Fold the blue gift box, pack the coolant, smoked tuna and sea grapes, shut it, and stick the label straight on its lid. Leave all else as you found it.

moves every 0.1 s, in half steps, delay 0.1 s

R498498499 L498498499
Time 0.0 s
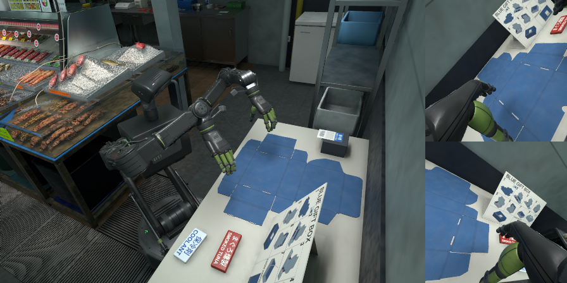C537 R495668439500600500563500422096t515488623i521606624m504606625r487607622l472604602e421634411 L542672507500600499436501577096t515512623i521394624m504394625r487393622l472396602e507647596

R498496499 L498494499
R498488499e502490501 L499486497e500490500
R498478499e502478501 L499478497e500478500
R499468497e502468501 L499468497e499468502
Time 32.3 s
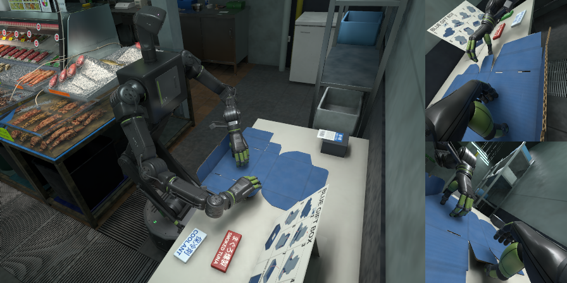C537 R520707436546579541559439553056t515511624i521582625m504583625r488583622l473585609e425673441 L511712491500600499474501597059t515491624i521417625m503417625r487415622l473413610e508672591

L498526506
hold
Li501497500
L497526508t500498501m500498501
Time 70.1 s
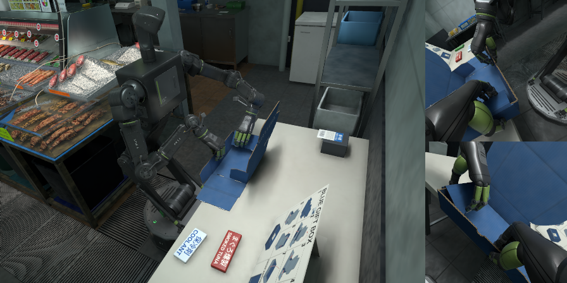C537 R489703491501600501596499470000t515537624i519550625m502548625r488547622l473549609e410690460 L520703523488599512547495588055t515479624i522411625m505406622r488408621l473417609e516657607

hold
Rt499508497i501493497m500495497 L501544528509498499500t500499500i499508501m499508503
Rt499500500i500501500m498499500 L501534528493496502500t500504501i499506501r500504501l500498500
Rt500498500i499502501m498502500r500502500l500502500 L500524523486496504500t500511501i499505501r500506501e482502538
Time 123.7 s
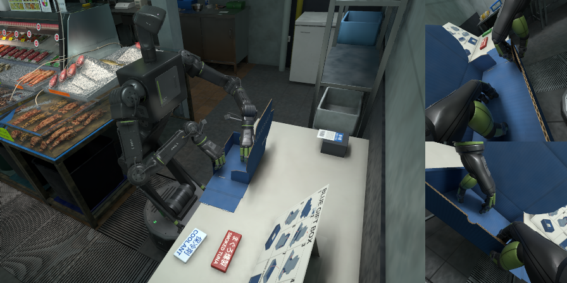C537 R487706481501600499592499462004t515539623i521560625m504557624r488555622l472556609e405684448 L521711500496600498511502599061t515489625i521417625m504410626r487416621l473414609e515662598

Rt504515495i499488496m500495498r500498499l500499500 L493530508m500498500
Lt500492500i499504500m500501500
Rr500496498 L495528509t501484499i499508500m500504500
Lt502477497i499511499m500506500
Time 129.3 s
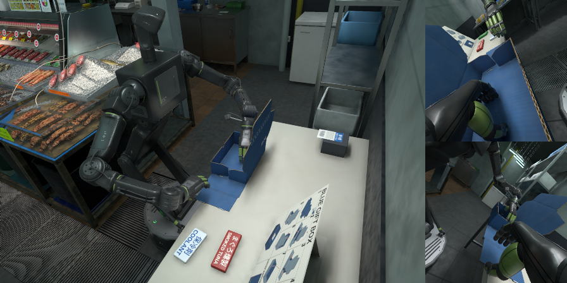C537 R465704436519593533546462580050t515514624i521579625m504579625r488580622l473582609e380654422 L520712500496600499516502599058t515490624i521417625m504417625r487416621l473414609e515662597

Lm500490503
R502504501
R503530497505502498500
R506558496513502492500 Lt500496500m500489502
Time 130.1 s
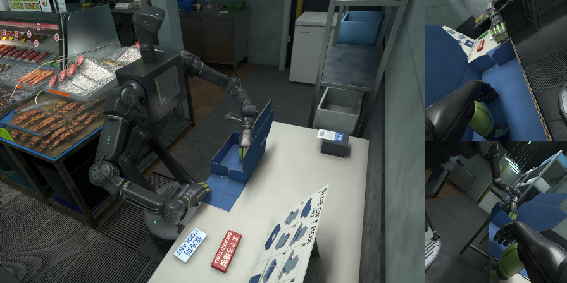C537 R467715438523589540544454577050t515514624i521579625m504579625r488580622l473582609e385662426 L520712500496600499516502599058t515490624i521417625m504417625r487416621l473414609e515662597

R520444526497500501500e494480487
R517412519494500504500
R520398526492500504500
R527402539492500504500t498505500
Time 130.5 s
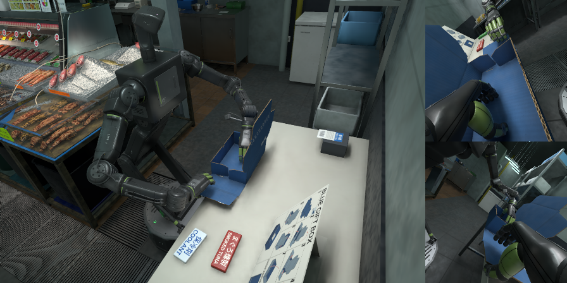C537 R471704443522590538545456578053t516511624i521579625m504579625r488580622l473582609e384658424 L520712500496600499516502599058t515490624i521417625m504417625r487416621l473414609e515662597

R533412550494500504500 Lm500488502
R540420561494500506500
R545434571492500506500t499503500
R547446578492500504500t499501500i500496500m500495500r500495500l500494500
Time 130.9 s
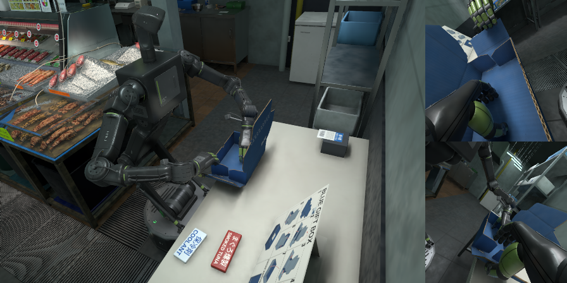C537 R478685453519593533547462580051t515514624i521579625m504579625r488580622l473582609e387653420 L520712500496600499516502599058t515489624i521417625m504417625r487416621l473414609e515662597

R548460580494500504500i500495500e564504499
R542476572495500502500t500499500m500495500r500495500l500494500
R511494512503500497500i500496500m500496500r500496500
R473512444515500493500t500505500i500499500m500499500r500496500l500497500
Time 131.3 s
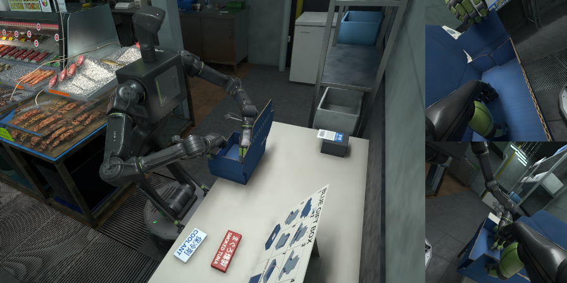C537 R488676470516595528548468582047t515513624i521575625m504575625r488575622l473576609e401654420 L520712500496600499516502599058t515489624i521417625m504416625r487416621l473414609e515662597

R454528408520500490500t501513499i500496500m500499500 Lm499489502
R452540407519500488500t501520497i500494499m500498499 Lm499489503
R455542410519500490500t501519497i500492499m500497499 Lt499498501m499489503
R457540411516500491500t501517496i500490498m500493499r500497500l500497500 Lm499489503
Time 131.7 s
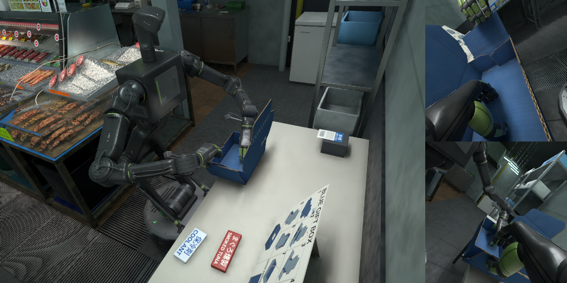C537 R480681455523589539545455577034t516523624i521571625m504573625r488571622l473573609e388654421 L520712500496600499516502599058t515489624i521417625m504416625r487416621l473414609e515662597

R459536407513500492500t499492502i500503501m500500501r500501500l500501500
R459534407513500494500t499488503i500506501m500502501e491498501
R460542414512500496500 Lt500498500
R465558426510500495500
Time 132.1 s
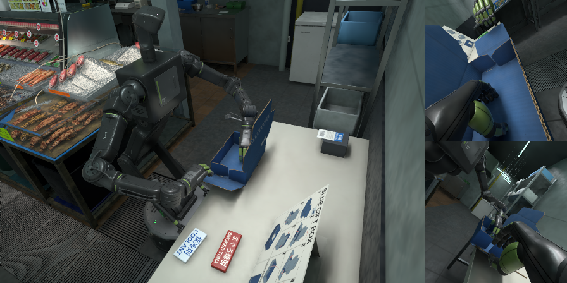C537 R470688436529583548542444571027t515527623i521569625m504570625r488571622l472573609e383655422 L520712500496600499516502599058t515489625i521417625m504417626r487416621l473414609e515662597

R479580452 Lt500498499
R493592476503498499500
R500564494502498501500
R502524501 Lm500487502
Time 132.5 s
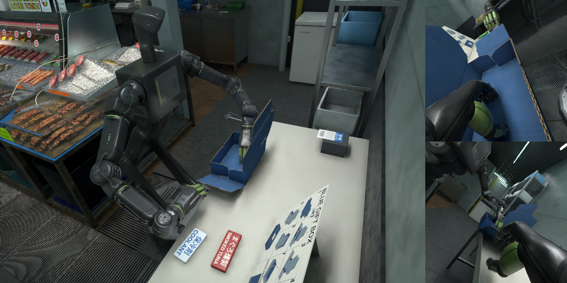C537 R464704425532579553540438568034t515522624i521571625m504572625r488572622l472574609e389661425 L520712500496600498516502599058t515490624i521417625m504417625r487416621l473414609e515662598

hold
hold
hold
hold
R503500499 Lm500487502
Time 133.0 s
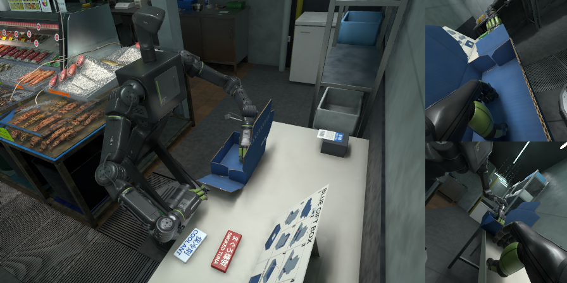C537 R464707425531579553540438568034t515522624i521572625m504572625r488572622l472574609e390662425 L520712500496600498516502599058t515490624i521417625m504417625r487416621l473414609e515662598

R501500496 Lt500497501
hold
hold
hold
R529496514t500490500i500510500m500510500r500510500l500511500
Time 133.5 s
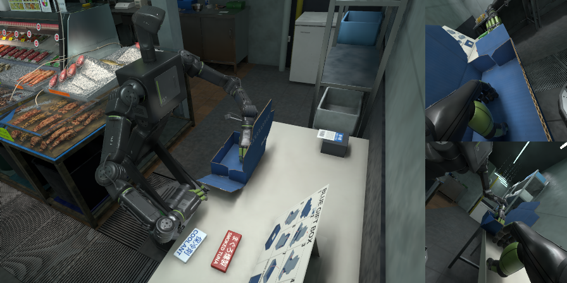C537 R464707424531579553540438568034t515522624i521572625m504572625r488572622l472574609e391662425 L520712500496600499516502599058t515489625i521417625m504417625r487416621l473414609e515662597

R555492530t500482500i500518500m500518500r500518500l500517500 Lt500498500
R563486537m500516500r500515500
R559480538r500509499e523502502
R554472540l500502499e517498500 L496528505
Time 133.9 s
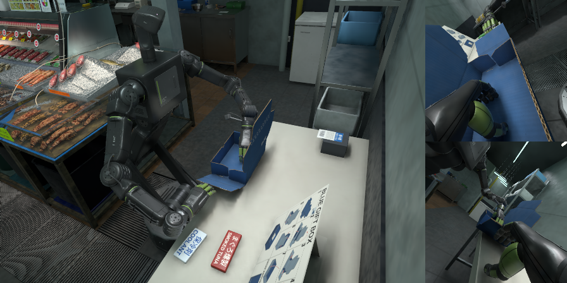C537 R473706429531579553540438568064t515508625i521587625m504587625r488587622l472590609e395664426 L520712500496600499516502599058t515489625i521417625m504417625r487416621l473414609e515662597

R547464540e511498500
R542460542m500501500r500501500
R540460544 Lm499487502
R538460549
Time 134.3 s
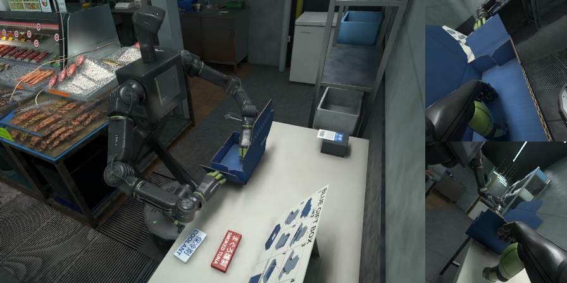C537 R484699438531579553540439568070t515504624i521589625m504589625r488589621l473589609e398664426 L520712500496600499516502599058t515489625i521417625m504417625r487416621l473414609e515662597

R534464554 Lt500499500
R533470558
R532474560
R533484563e515506505
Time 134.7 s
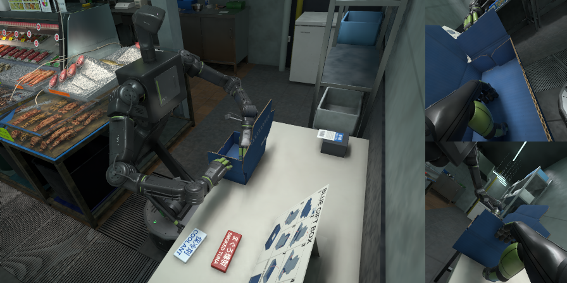C537 R491691450531579553540439568070t515504624i521589625m504589625r488590621l473588609e400665427 L520712500496600499516502599058t515490624i521417625m504417625r487416621l473414609e515662597

R533498563
R534514561
R533524558t500505500i500495500m500495500r500495500l500498500 Lm499486502
R523528538492500506500m500495500
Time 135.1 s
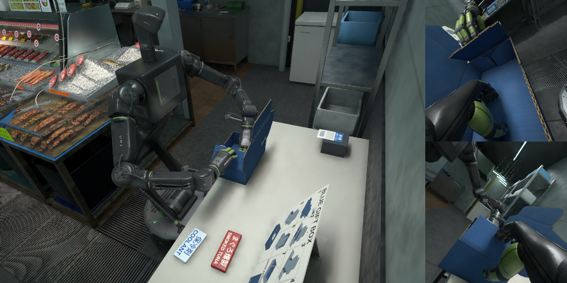C537 R498690463531579553540438568069t515504624i521588625m504589625r488590621l473588609e404667429 L520712500496600499516502599058t515490624i521417625m504417625r487416621l473414609e515662597

R512526513484500509500t500505500m500495500r500495500
R506524500481500510500t500499500i500495500m500495500r500495500
R503528499481500512500t500499500i500495500r500495500
R503528499482500515500i500495500m500495500r500495500
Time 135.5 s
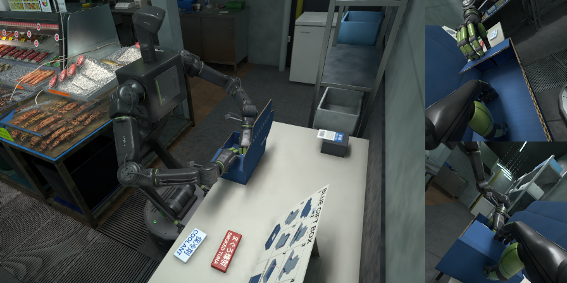C537 R501695467527585546543447573061t515507624i521582625m504585625r488584621l474583611e408667430 L520712500496600499516502599058t515489624i521417625m504416625r487416621l473414609e515662597

R503526497483500517500i500495500m500495500r500495500l499508498
R504524499482498521500t500508500i500497500m500499500r500496500
R504522499481498523500
R504522499479498524500t500509500i500497500m500499500r500497500 Lm500487502
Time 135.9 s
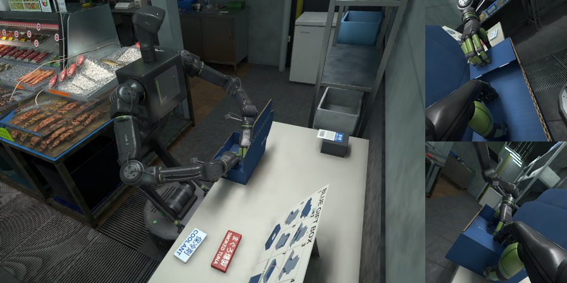C537 R501701467515593535548463579057t515507624i521578625m504581625r488578621l473588610e412665428 L520712500496600499516502599058t515489624i521417625m504416625r487416621l473414609e515662597

R504524499479498524500t500507500i500496500m500497500r500499500
R503522499479498522500i500495500m500496500e537480498
R501518498481496523500t500505500i500495500m500496500e537480498 Lt500500501
R501516498482496521500t500505500i500495500m500496500r500499500
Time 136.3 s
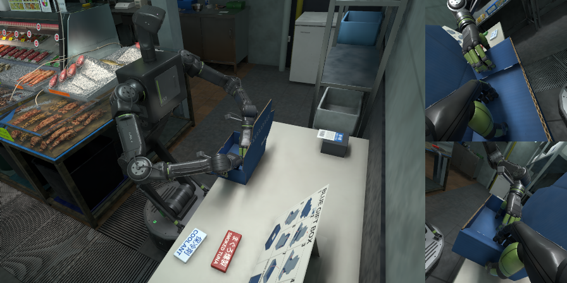C537 R501706467498598520551484584045t515517625i521575625m504579625r488577621l473591609e420661428 L520712500496600499516502599058t515489624i521417625m504416625r487416621l473414609e515662597

R501516498482496521500t500505499i500495500m500496500
R501514496483496517500t500505499i500495500m500496500
R501510498483496513500t500504499i500495499m500496500
R499508497481496510500t500504499i500495499
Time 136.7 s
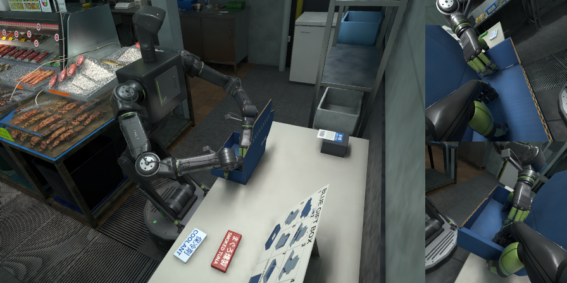C537 R501709466482598508550502587035t515522624i521571625m504574625r488576621l473591609e427658429 L520712500496600499516502599059t515490625i521417625m504415625r487416621l473414609e516662597

R499506497484496509500t500504499i500495499m500497499 Lm499490502
R498502495490498505500m500498500 Lt500500499m499492502
R496500494t500503500i500496500m500498500
R496500492 Lm499496501
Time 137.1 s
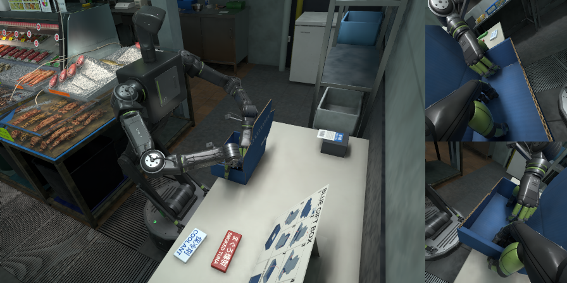C537 R500710465476597496547515587028t516526623i521568625m504571625r488576621l473591609e431656430 L520712499496600499516502599062t515490625i521417625m504411626r487416621l473414609e515662597

R496502492t500502500 Lt500499500m499497502
R496502492 Lm499498502
R496502492 Lm499500502
Lt500498501m499501502
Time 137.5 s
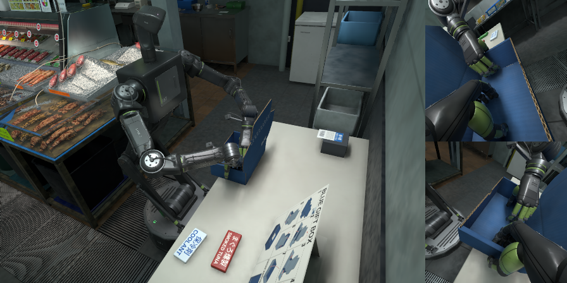C537 R500709465476597496547515587028t516528623i521569626m504572625r488576621l473591609e431656429 L520712499496600498516503599062t515491624i521417625m504411626r487416621l473414609e515662597

Rm500497499 Lm499502502
Lm499503502
Lm499503501
Lt500497500m499504501
R496502494500500500500 Lm499505501
R496500494503500499500 Lt500496500m499506501
R496500492503500497500
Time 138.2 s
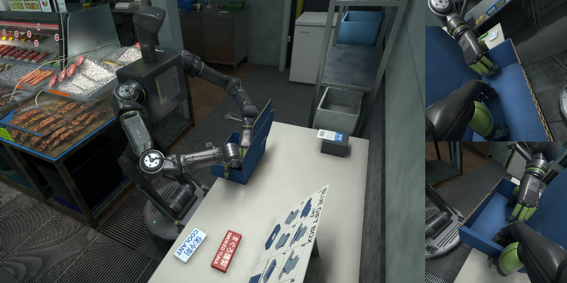C537 R500709465476597497547515587028t516528623i521569626m504572625r488576621l473591609e431656429 L520712499496600498516503599062t515492624i521417625m504412626r487416621l473414609e515662597

R496500492503502497500 Lt500495500m499507501
R496500494503502497500 Lt500494500m499508500
R496500494503500497500
R498498495503500497500 Lt500493500m500509500
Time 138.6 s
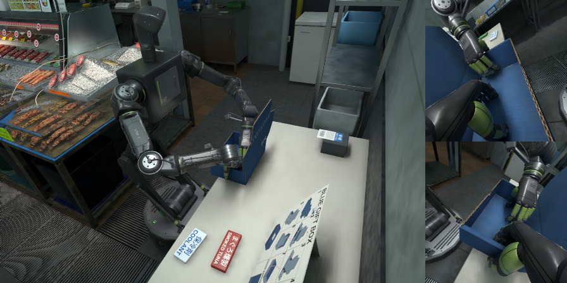C537 R500709464479598499548511587028t516528623i521570626m504572625r488576621l473591609e429657429 L520712499496600498517503599063t515492624i521417625m504413626r487416621l473414609e515662597

R498498495503502497500 Lm500510500
Lt501492500
R498498495501500498500 Lt500491500m500511500
Lm500512500
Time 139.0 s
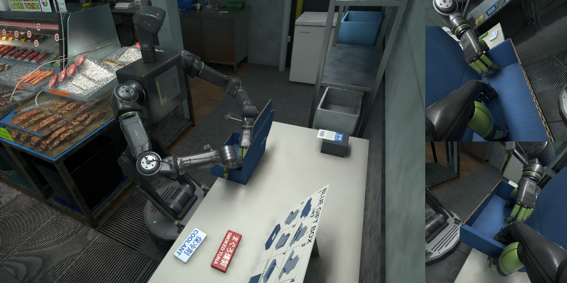C537 R500709464480598501549509587028t516528623i521570626m504572625r488576621l473591609e428657428 L520712499496600498517502599062t515492624i521417625m504413625r487416621l473414609e515662597

Lt500490500
Lm500511500
hold
Lt500490500
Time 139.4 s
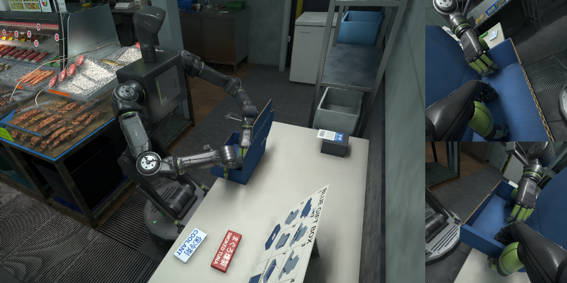C537 R500709464481598501549509587028t516528623i521570626m504572625r488576621l473591609e428657428 L520712499496600499516502599060t515492624i521417625m504418625r487416621l473414609e515662597

Lt500489500
R499498497l500499500 Lm500506500
R501498503496500501500t500498501i500496499m500498500r500499500l500497501
R506498508490498503500t500494501i500501499m500501500l499492501 Lt500489500m500504501
R506498513488498504500t499492501i500505500m500503500l499491501 Lm500503501
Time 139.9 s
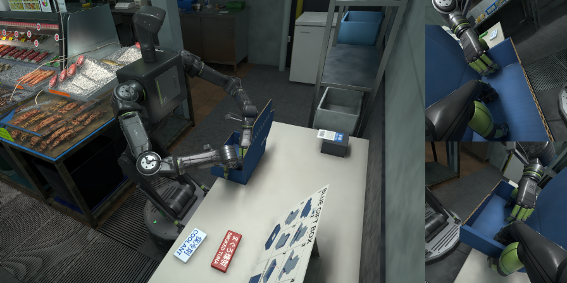C537 R500709465480598500549510587027t516528623i521569626m504571625r488576621l473589609e428657429 L520712499496600499516501599057t515491624i521417625m504420625r487416621l473414609e516662597

R507498515490498503500t500502501i500499500m499500500r500495500l500497500 Lt499489500m500502501
Rt500503500i500501500m500499500l500499499 Lm500501501
R500500500503500499500t500506499i500497499r500493500l501493499 Lt499488500m500500502
R498500495t502520495i500491498m500495499l500486499 Lm500500502
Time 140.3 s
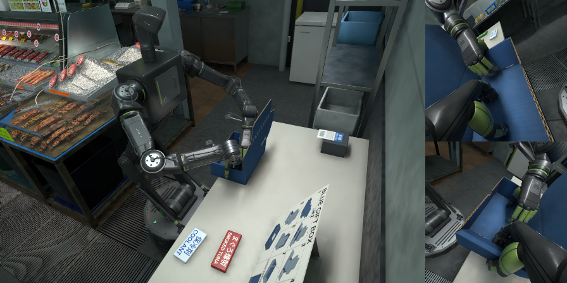C537 R501709466478597493547517586035t515522625i521571626m504573625r488572621l472583610e431656430 L520712499496600500516501599057t515491625i521417625m504420625r487416621l473414609e516662597

R498500495503500497500t503532489i499484496m500492497r500496499l500489500 Lm500499502
R498498495505502498500t503534487i499484495m500491497r500495499 Lm500498502
R499496497505502498500t503533487i499483495m500491497r500495499l500496500
R499496497508502496500t503530488l500496500 Lm500497502
